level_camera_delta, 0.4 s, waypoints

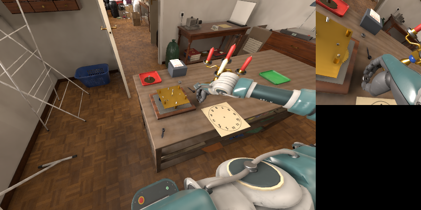R 250 461 432, 0 100 0, -1 0 100, 18, tips 15 29 124, 24 61 125, 6 62 126, -10 42 56, -22 42 51. Base. Head -20 50. Camera 1356, 0 77 64, 100 0 0

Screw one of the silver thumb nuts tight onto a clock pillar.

R500500500500500500486t501510498i499495498m501494498r501499501l501500500 B500500500
